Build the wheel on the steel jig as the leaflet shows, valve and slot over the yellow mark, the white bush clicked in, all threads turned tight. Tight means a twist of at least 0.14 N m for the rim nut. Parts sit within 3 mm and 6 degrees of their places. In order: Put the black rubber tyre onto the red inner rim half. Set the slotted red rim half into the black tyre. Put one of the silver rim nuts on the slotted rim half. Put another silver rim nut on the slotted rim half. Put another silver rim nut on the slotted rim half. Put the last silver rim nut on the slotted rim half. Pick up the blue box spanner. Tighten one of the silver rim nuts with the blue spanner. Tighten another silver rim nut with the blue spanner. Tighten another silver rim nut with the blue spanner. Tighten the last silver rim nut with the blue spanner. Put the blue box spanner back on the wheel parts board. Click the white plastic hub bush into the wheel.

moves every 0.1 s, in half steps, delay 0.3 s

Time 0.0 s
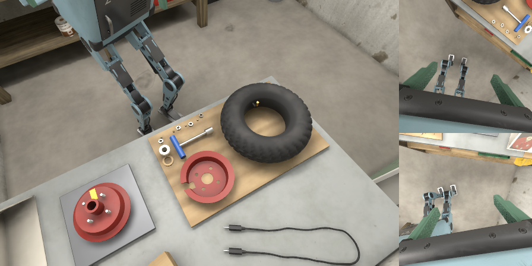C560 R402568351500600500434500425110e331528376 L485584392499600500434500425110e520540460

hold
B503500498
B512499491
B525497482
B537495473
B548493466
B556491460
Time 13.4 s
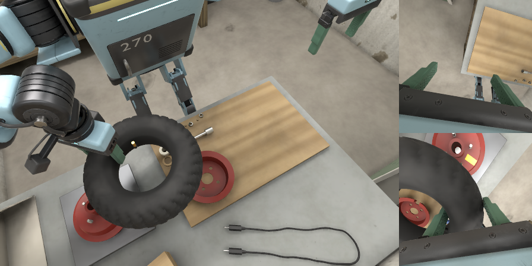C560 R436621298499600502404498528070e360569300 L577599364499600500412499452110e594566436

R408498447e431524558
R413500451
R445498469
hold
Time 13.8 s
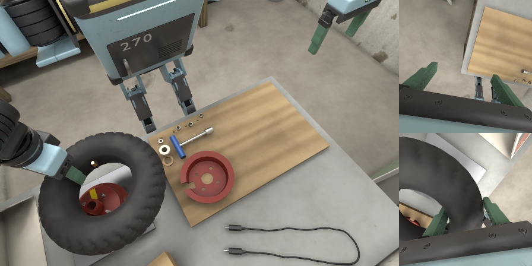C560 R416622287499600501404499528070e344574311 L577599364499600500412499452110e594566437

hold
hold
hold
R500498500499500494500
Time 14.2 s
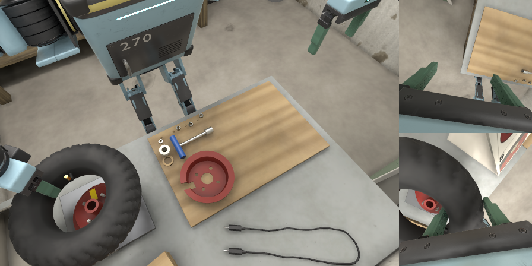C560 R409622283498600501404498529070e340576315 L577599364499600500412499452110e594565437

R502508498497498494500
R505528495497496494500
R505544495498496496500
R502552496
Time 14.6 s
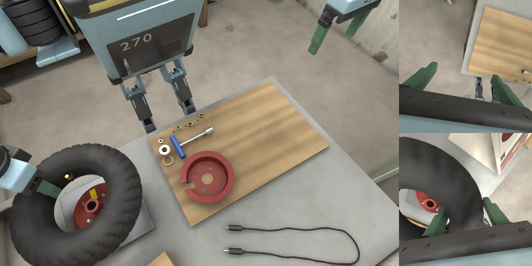C560 R409623283499600500404499528070e340576315 L576599364499600500412500452110e594565437

R502550500
R502544502
R502534502
R502526500
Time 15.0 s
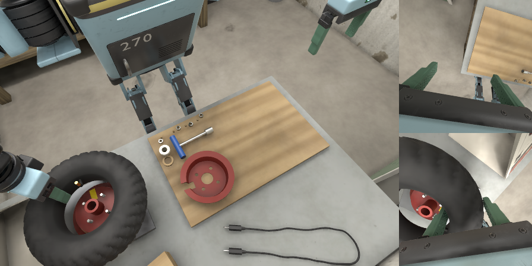C560 R409634282499600500404499527070e340578315 L577599364499600500412500452110e594565437

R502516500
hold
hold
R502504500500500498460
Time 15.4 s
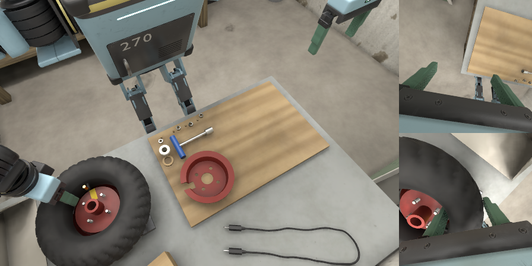C560 R409641282499600500404499527070e340580315 L577599364499600500412500452110e594565437

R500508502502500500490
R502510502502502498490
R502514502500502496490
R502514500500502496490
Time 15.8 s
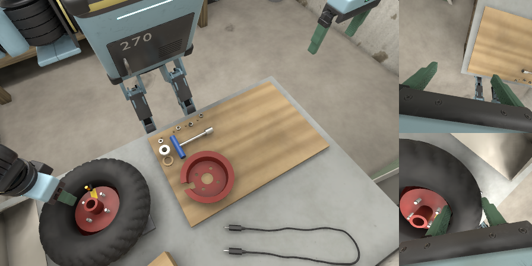C560 R409639282499600500403499525061e340579315 L576599364499600500412499452110e594565437

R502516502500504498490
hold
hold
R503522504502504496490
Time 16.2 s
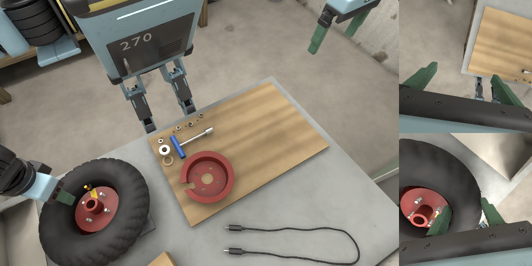C560 R409639282499600500403499525060e340579315 L576599364499600500412499452110e594565437

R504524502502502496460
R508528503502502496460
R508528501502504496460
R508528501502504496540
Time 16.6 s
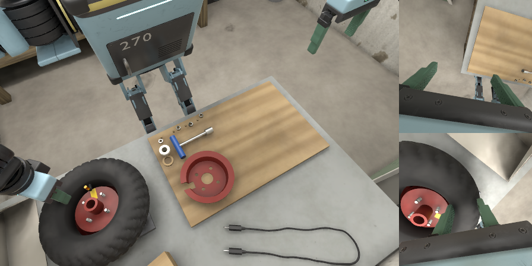C560 R408638282499600499403499525044e340579315 L576599365499600500412499452110e594565436

L502500496
hold
hold
hold
hold
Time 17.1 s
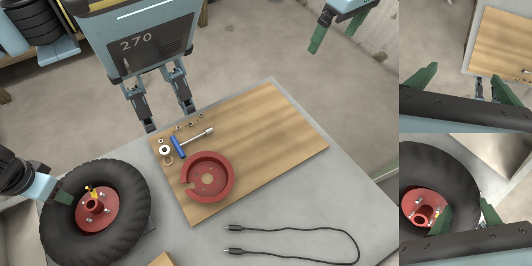C560 R409639282500600500403500526071e340580315 L577599365499600500412499452110e594566437

hold
hold
hold
hold
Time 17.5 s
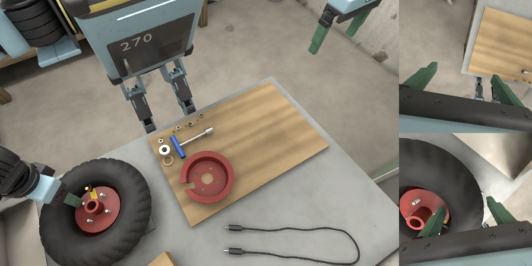C560 R409641282500600500404500526083e340580315 L577599364499600500412499452110e594565437

hold
R500466500
R504432500500498500500
R520432504500492500500
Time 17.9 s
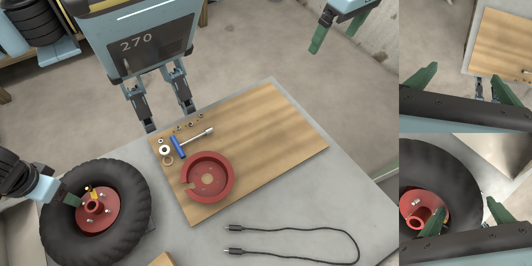C560 R409641282500600500404500527083e340580315 L577599364499600500412499452110e594565437

R543452509500482500500e528476471
R571476512500470502500e548472453
R591492515500462502500e565472441
R601502518500460500500e576478441
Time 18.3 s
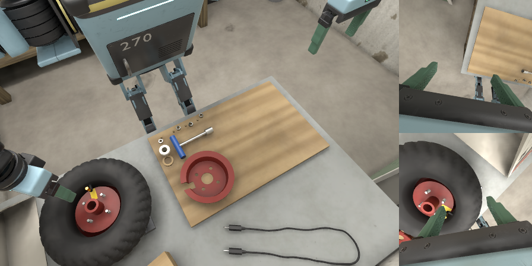C560 R414628283501600500402501520083e342577312 L577599364499600500412500452110e594565437

R601500518500460498489e579480447
R599500518500458498500e589482450
R598500520500458500500e594486455
R600502520500460500500e593486461
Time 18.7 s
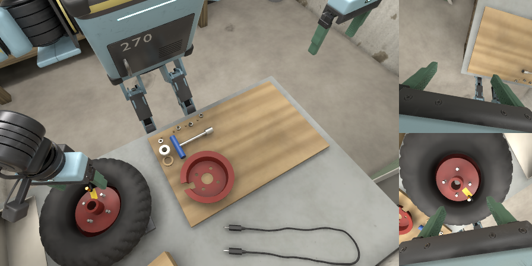C560 R434627287500600500400500492076e358571300 L577599364499600500412499452110e594566436

R601500518500460498500
R599504518500458498500
R597508518500458500500
R597512518500458500500
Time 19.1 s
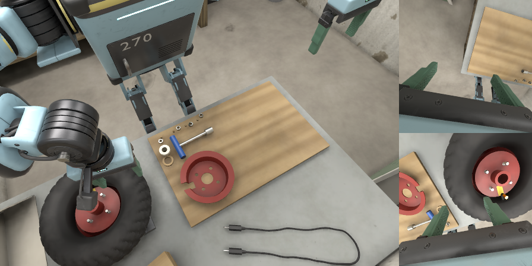C560 R456627291500600500408500462072e379568292 L577599364499600500412500452110e594565437

R597518518500460498500e598504491
R595526517498460498500e595508497
R593532515498458498500e593518501
R593536515500458498500e594524507
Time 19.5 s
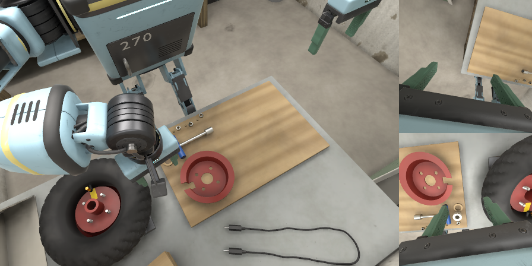C560 R477630294500600501424500435072e400569288 L577599364499600500412500452110e594565437

R585538516500462500500e587524512
R555520511498476498500
R518510504
hold
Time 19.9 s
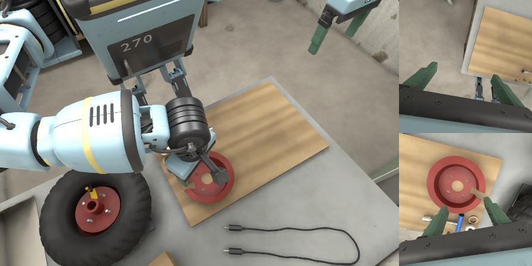C560 R496637298500600501447500415072e420573290 L577599364499600500412499452110e594566437

hold
hold
hold
R500526496
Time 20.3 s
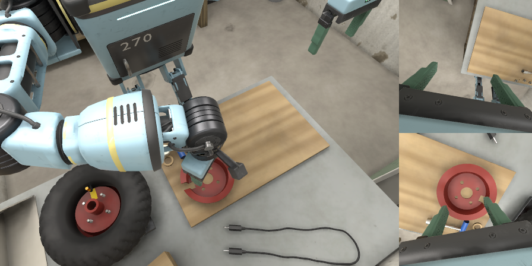C560 R498638298500600500450500413072e422574290 L576599364499600500412500452110e594566437

R501550490
R501558492500502502500
R502548496
R502538500500500500500
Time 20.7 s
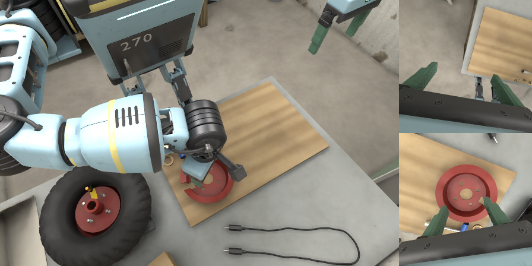C560 R499644297500600500450500413072e423577290 L577599364499600500412499452110e594566437

R500530500
hold
R500506500500500500538
hold
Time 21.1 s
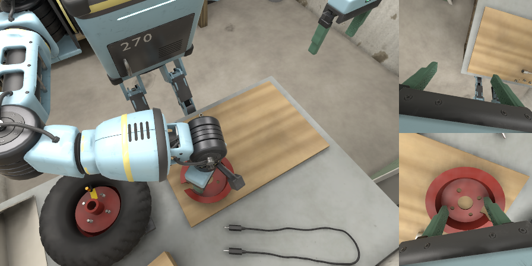C560 R499652297500600500450500414072e424582290 L577599364499600500412499452110e594566437

hold
hold
hold
hold
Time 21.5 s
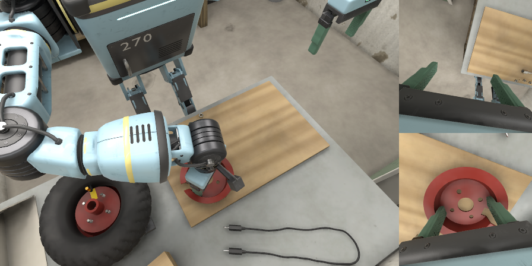C560 R499653297500600500450500414086e424583290 L577599364499600500412499452110e594566437

hold
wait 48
R500466500e496474500
R498434498
R489420495498502500500
